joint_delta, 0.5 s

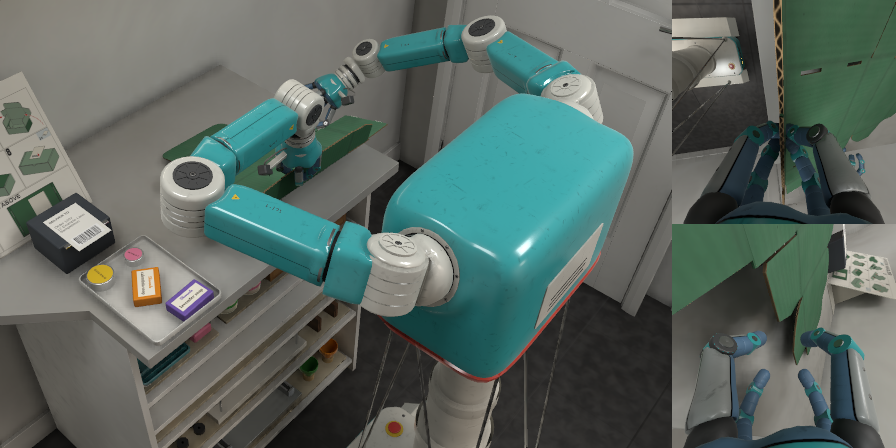R joints 72 48 -90 56 -10 43 146, 635 -193 54, 31 81 -50, 90 -9 42, 53, tips 0 -34 123, 33 0 123, 0 33 123, -33 0 123. L joints 90 42 -74 111 -92 77 130, 417 52 154, 16 -18 -97, 74 67 -1, 0, tips 0 7 122, 6 0 123, 0 -6 123, -8 0 122. Torso joints 475. Base. Camera -355 917 1164, 44 -56 -70, -77 -64 3

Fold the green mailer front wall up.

R506452497458498495507503t500499500i501500500m500502500r498500500 L499501500502499500500500t500472477i462500461m501538461r536500464 B500500500
